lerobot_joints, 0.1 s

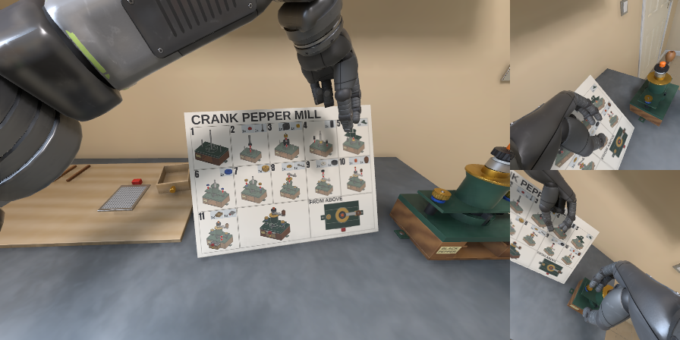R joints 159 62 -84 99 -77 110 -140, 402 -321 303, 0 0 -100, 100 1 0, 36, tips 15 21 124, 23 72 125, 6 72 126, -10 40 66, -21 39 60. L joints 139 1 -82 60 108 -71 45, 533 -161 270, -15 -32 -94, -88 47 -2, 22, tips 15 -28 124, 24 -65 125, 6 -65 125, -10 -40 66, -22 -39 60. Torso joints 130. Base. Head 0 17. Camera 218 -2 363, 85 0 -52, 0 -100 0
{"right_j1.pos": 159.2, "right_j2.pos": 61.5, "right_j3.pos": -83.7, "right_j4.pos": 99.0, "right_j5.pos": -77.5, "right_j6.pos": 110.2, "right_j7.pos": -140.2, "right_grip.pos": 37, "right_thumb_x.pos": 14.9, "right_thumb_y.pos": 21.5, "right_thumb_z.pos": 124.2, "right_index_x.pos": 23.4, "right_index_y.pos": 72.0, "right_index_z.pos": 125.0, "right_middle_x.pos": 6.1, "right_middle_y.pos": 72.3, "right_middle_z.pos": 125.8, "right_ring_x.pos": -10.0, "right_ring_y.pos": 40.5, "right_ring_z.pos": 65.9, "right_little_x.pos": -21.4, "right_little_y.pos": 39.0, "right_little_z.pos": 59.8, "left_j1.pos": 139.0, "left_j2.pos": 1.2, "left_j3.pos": -82.5, "left_j4.pos": 60.0, "left_j5.pos": 107.6, "left_j6.pos": -71.3, "left_j7.pos": 45.1, "left_grip.pos": 23, "left_thumb_x.pos": 15.0, "left_thumb_y.pos": -28.4, "left_thumb_z.pos": 124.3, "left_index_x.pos": 23.7, "left_index_y.pos": -65.3, "left_index_z.pos": 125.4, "left_middle_x.pos": 6.1, "left_middle_y.pos": -65.1, "left_middle_z.pos": 125.1, "left_ring_x.pos": -9.9, "left_ring_y.pos": -40.0, "left_ring_z.pos": 66.2, "left_little_x.pos": -21.6, "left_little_y.pos": -39.2, "left_little_z.pos": 59.8, "t1.pos": 130.3, "forward.pos": 0.0, "left.pos": 0.0, "turn_left.pos": 0.0, "pan.pos": -0.1, "tilt.pos": 17.0}

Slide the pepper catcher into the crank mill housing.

{"right_j1.pos": 159.3, "right_j2.pos": 61.5, "right_j3.pos": -83.7, "right_j4.pos": 99.0, "right_j5.pos": -77.5, "right_j6.pos": 110.2, "right_j7.pos": -140.1, "right_grip.pos": 37, "right_thumb_x.pos": 14.7, "right_thumb_y.pos": 21.8, "right_thumb_z.pos": 124.4, "right_index_x.pos": 23.4, "right_index_y.pos": 72.1, "right_index_z.pos": 125.0, "right_middle_x.pos": 6.1, "right_middle_y.pos": 72.2, "right_middle_z.pos": 125.8, "right_ring_x.pos": -10.1, "right_ring_y.pos": 40.5, "right_ring_z.pos": 65.2, "right_little_x.pos": -20.6, "right_little_y.pos": 38.8, "right_little_z.pos": 59.9, "left_j1.pos": 139.0, "left_j2.pos": 4.1, "left_j3.pos": -82.8, "left_j4.pos": 64.5, "left_j5.pos": 106.9, "left_j6.pos": -70.9, "left_j7.pos": 47.7, "left_grip.pos": 23, "left_thumb_x.pos": 15.1, "left_thumb_y.pos": -28.4, "left_thumb_z.pos": 124.3, "left_index_x.pos": 23.4, "left_index_y.pos": -65.7, "left_index_z.pos": 125.1, "left_middle_x.pos": 6.0, "left_middle_y.pos": -64.8, "left_middle_z.pos": 125.3, "left_ring_x.pos": -9.8, "left_ring_y.pos": -40.0, "left_ring_z.pos": 66.7, "left_little_x.pos": -21.3, "left_little_y.pos": -39.2, "left_little_z.pos": 59.1, "t1.pos": 130.3, "forward.pos": 0.0, "left.pos": -0.1, "turn_left.pos": 0.0, "pan.pos": 0.0, "tilt.pos": 17.2}
